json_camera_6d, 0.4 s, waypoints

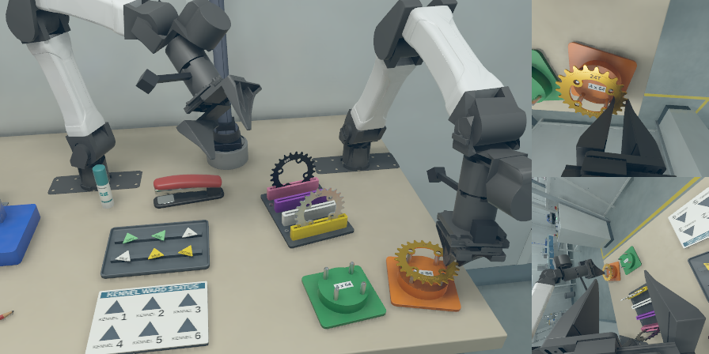R -60 -59 716, 53 83 -15, -74 55 39, 75. L 306 134 763, 0 92 39, 100 2 -4, 18. Camera 1408, -1 -82 -57
{"right": {"position": [-0.060, -0.059, 0.716], "rotation": [-0.410, 0.093, -0.908, -0.741, 0.547, 0.390], "gripper": 0.075}, "left": {"position": [0.306, 0.134, 0.763], "rotation": [0.042, -0.389, 0.920, 0.999, 0.021, -0.036], "gripper": 0.018}}

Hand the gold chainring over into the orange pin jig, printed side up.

{"right": {"position": [-0.060, -0.059, 0.716], "rotation": [-0.406, 0.095, -0.909, -0.745, 0.541, 0.389], "gripper": 0.075}, "left": {"position": [0.306, 0.145, 0.770], "rotation": [0.038, -0.388, 0.921, 0.999, 0.019, -0.034], "gripper": 0.013}}
